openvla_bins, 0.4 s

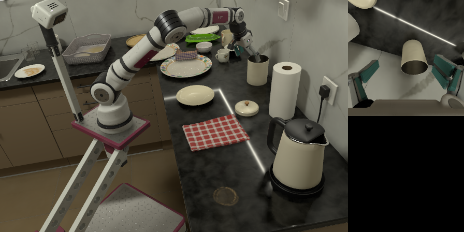R 371 -289 1434, 44 61 66, -50 -45 74, 120. Camera 816, -11 -81 -58

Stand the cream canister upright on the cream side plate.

150 105 166 137 148 135 255
